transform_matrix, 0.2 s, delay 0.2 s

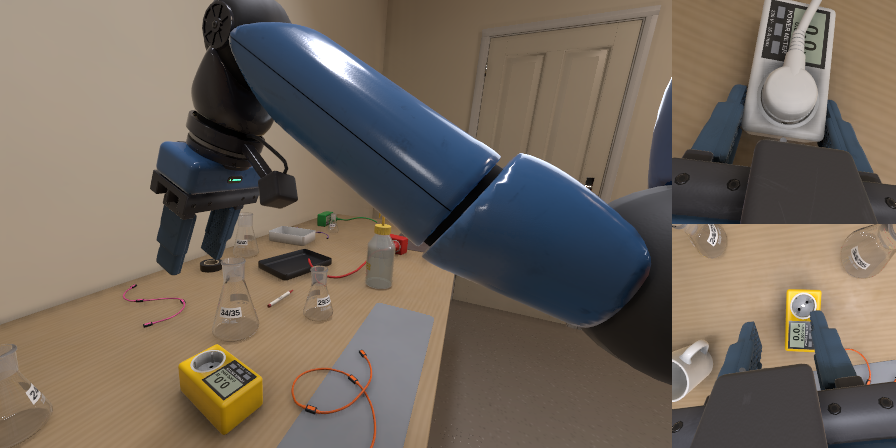R 528 -239 214, 42 0 -91, -1 -100 0, 45. L 650 270 27, 71 15 -69, 20 -98 -2, 64. Base. Camera 253 -29 324, 41 -89 -22, -90 -43 4
right matrix: 0.907 -0.006 0.422 0.528 -0.005 -1.000 -0.003 -0.239 0.422 0.000 -0.907 0.214; gripper: 0.045
left matrix: 0.679 0.196 0.708 0.650 0.123 -0.980 0.155 0.270 0.724 -0.018 -0.690 0.027; gripper: 0.064
base: 0.000 0.000 0.000

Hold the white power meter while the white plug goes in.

right matrix: 0.907 -0.004 0.422 0.528 -0.003 -1.000 -0.003 -0.239 0.422 0.001 -0.907 0.214
left matrix: 0.676 0.197 0.710 0.650 0.122 -0.980 0.155 0.271 0.727 -0.018 -0.687 0.020; gripper: 0.054
